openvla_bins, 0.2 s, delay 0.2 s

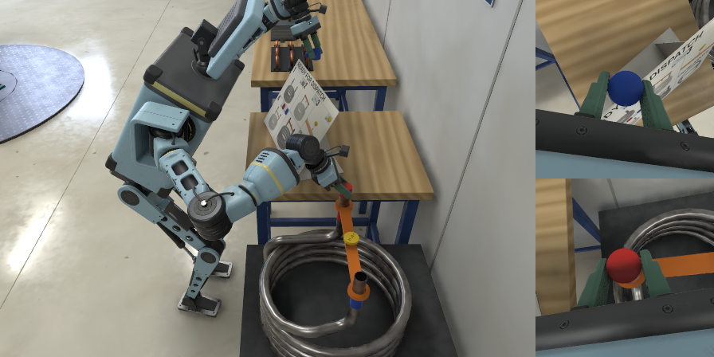R 229 31 1304, 65 56 52, 7 63 -77, 37. L 174 -455 1614, 40 85 34, -60 52 -60, 37. Base. Camera 1027, -2 -77 -64

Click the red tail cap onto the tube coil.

128 133 132 128 128 128 64 128 128 128 128 128 128 63 128 128 128
